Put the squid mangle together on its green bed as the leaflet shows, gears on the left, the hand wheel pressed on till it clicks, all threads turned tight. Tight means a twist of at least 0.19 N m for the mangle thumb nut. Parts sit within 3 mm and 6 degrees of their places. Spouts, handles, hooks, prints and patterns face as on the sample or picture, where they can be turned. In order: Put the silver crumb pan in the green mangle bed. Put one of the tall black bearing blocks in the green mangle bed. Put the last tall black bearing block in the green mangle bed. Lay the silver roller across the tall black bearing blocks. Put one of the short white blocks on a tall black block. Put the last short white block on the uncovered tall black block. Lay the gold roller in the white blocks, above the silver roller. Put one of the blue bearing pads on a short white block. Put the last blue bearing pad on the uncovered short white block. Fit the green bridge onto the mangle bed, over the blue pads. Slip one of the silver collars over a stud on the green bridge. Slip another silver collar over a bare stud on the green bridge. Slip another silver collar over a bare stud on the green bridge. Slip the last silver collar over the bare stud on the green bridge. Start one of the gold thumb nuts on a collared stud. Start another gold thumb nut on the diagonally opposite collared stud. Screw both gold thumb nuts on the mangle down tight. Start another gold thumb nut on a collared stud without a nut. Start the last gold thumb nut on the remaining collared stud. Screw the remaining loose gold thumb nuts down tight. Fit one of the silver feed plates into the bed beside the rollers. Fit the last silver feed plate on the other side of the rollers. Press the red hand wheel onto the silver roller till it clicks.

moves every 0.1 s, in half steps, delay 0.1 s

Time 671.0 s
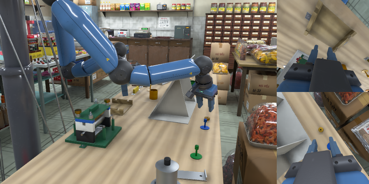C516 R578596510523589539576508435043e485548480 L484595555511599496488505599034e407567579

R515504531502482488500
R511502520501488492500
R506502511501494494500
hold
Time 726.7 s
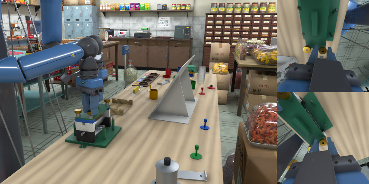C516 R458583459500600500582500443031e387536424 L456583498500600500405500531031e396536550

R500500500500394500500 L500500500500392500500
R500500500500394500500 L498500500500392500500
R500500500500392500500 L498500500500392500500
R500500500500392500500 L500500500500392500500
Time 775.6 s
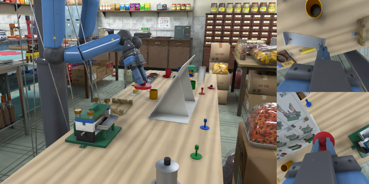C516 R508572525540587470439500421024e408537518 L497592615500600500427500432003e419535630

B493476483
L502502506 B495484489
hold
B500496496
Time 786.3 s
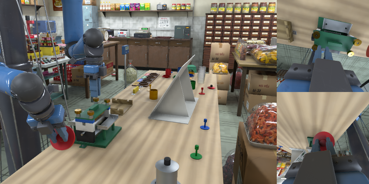C516 R440593427514586549401516500024e374537454 L457576490499600501472501404014e422537558

R510516523534514505500
R510516523534514505500
R510518523534514505500
R510516520531514504500
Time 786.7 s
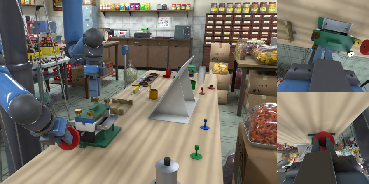C516 R442597433518569570402509516024e378536449 L457576490499600501472501404014e422537558

R510514517528514504500
R508512517524510502500
R505508514520508503500
R503506508514506502500
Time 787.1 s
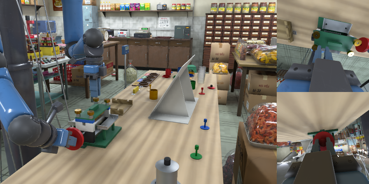C516 R444600436523554581403502526024e382535444 L457576490499600501472501404014e422537558

R502502503508504501500
R501500502
R500500503
hold
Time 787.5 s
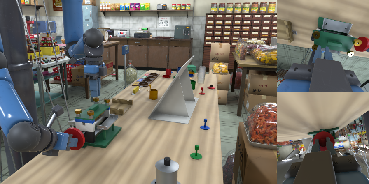C516 R445601437525550583404500529024e384534442 L457576490499600501472501404014e422537558

hold
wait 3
R505504516
R511508537
R515510549
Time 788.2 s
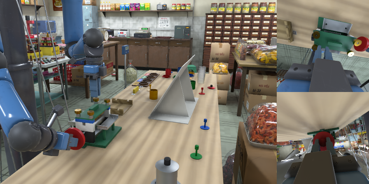C516 R445601439525550583404500528024e383535443 L457576490499600501472501404014e422537558

R515510549
R512506539
R507502522
R502498509
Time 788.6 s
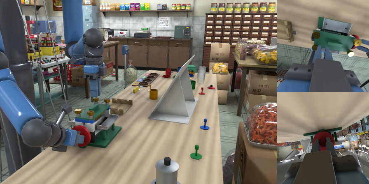C516 R448603449524550583404500528024e382536447 L457576490499600501472501404014e422537558

R500498503 L500500500
hold
hold
hold
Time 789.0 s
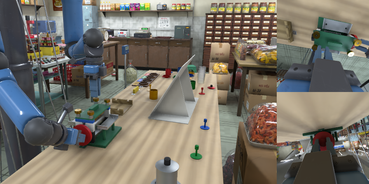C516 R448603450525550583404500528024e381536448 L457576490499600501472501404014e422537558

hold
R502500509
R506500518
R507502522
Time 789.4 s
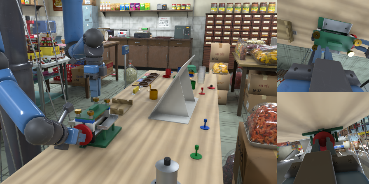C516 R449603451525550583404500528024e381536448 L457576490499600501472501404014e422537558

R506502521
R504504522
R505506526
hold
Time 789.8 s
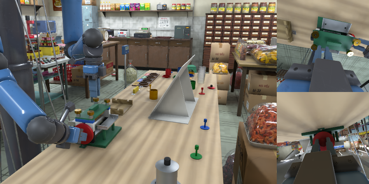C516 R449603452525550583404500529024e381536449 L457576490499600502471501404014e422537558

hold
hold
R503504518
R501502512
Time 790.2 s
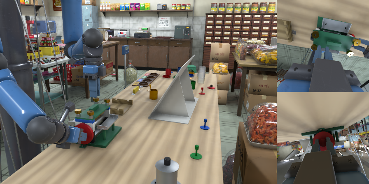C516 R449603452525550583404500529024e380536449 L457576489499600502472501404014e422537558

R499500506500500500500
R497500500
R499500498
hold
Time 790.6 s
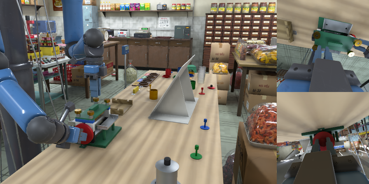C516 R449603452525550583404500529024e381536450 L458576491499600501472501404014e422537558

hold
hold
hold
R499500498500500500520
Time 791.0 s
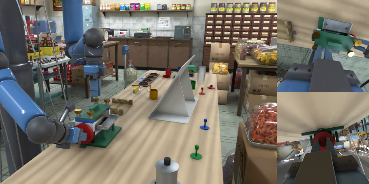C516 R449603452525550583404500529024e381536449 L457576491499600501472501404014e422537558

hold
R499500498
hold
hold
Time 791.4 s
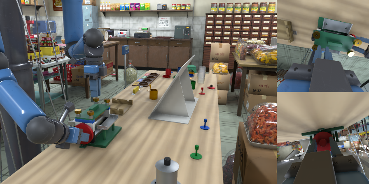C516 R449603452525550583404500529044e381536449 L457576490499600501472501404014e422537558

hold
hold
hold
R497492490500500500540 L500490500496500498540
R491484474498500501540 L502478499493500498540
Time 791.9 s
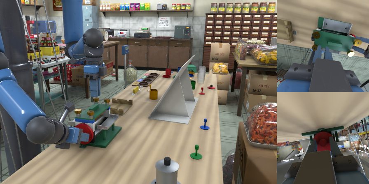C516 R449603452525550583404500529044e381536449 L457576490499600501472501404014e422537558

R484472452496500501540 L500462497489500496540
R481466434491500502540 L500450497487500492540
R480470430484500505536 L500458497487500492540
R481476434476500508500 L500472497492498496540
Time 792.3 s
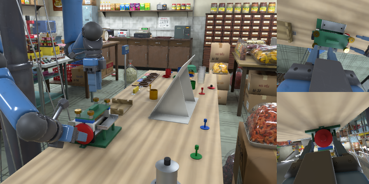C516 R447599444525552581404501529065e380536448 L458570490502600495472496404035e420537560

R483484448479500508500 L502486499496498498540
R489490463484498505500
R496494481490498503500
hold
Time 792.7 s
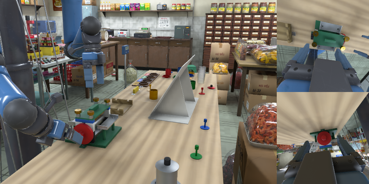C516 R442594431522566572404500529094e379536447 L458565490505599489472491404094e420537561

hold
hold
hold
hold
